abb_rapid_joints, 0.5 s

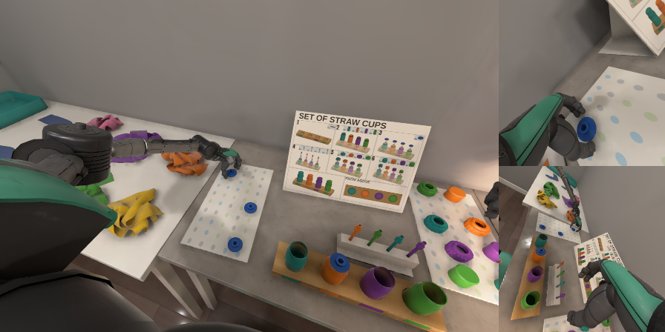R joints 106 79 -100 107 119 -64 -45, 434 -272 323, 3 0 -100, 38 92 1, 65, tips 15 7 125, 24 87 126, 7 86 125, -10 40 66, -21 39 60. L joints 63 54 -94 64 82 -22 7, 574 386 23, 1 -1 -100, -99 13 -1, 56, tips 15 -12 125, 23 -82 125, 6 -83 125, -10 -40 66, -21 -39 60. Torso joints 390. Base. Head 28 42. Camera 81 39 614, 64 34 -69, 46 -89 -1
T_ROB_R: MoveAbsJ [106.4,78.8,-100.3,106.9,118.6,-64.4,-45.1], vmax, fine, tool0;
T_ROB_R: g_MoveTo 64.7;
T_ROB_R: Set_thumb [14.7,6.7,124.6];
T_ROB_R: Set_index [24.2,86.6,125.7];
T_ROB_R: Set_middle [6.8,86.3,125.3];
T_ROB_R: Set_ring [-9.7,40.3,66.3];
T_ROB_R: Set_little [-20.9,38.9,59.8];
T_ROB_L: MoveAbsJ [63.3,54.2,-93.5,63.6,81.8,-22.0,7.2], vmax, fine, tool0;
T_ROB_L: g_MoveTo 56.0;
T_ROB_L: Set_thumb [15.0,-11.5,124.6];
T_ROB_L: Set_index [23.3,-82.3,125.3];
T_ROB_L: Set_middle [6.5,-82.8,125.1];
T_ROB_L: Set_ring [-9.8,-40.2,65.6];
T_ROB_L: Set_little [-21.4,-38.8,59.5];
Set_torso [390.0];
Set_base [0.0,0.0,0.0];
Set_head [27.7,42.5];

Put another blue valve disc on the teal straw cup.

T_ROB_R: MoveAbsJ [106.4,78.7,-100.3,106.8,118.6,-64.4,-45.1], vmax, fine, tool0;
T_ROB_R: g_MoveTo 64.8;
T_ROB_R: Set_thumb [14.8,6.5,124.6];
T_ROB_R: Set_index [24.2,87.3,125.7];
T_ROB_R: Set_middle [6.8,86.5,125.3];
T_ROB_R: Set_ring [-9.9,40.6,65.4];
T_ROB_R: Set_little [-20.6,38.8,59.7];
T_ROB_L: MoveAbsJ [62.8,53.8,-93.4,62.9,82.1,-21.6,6.7], vmax, fine, tool0;
T_ROB_L: g_MoveTo 56.4;
T_ROB_L: Set_thumb [15.1,-11.0,124.5];
T_ROB_L: Set_index [23.3,-82.0,125.3];
T_ROB_L: Set_middle [6.5,-82.3,125.0];
T_ROB_L: Set_ring [-9.8,-40.2,65.7];
T_ROB_L: Set_little [-20.5,-38.9,59.7];
Set_base [-0.1,0.0,0.0];
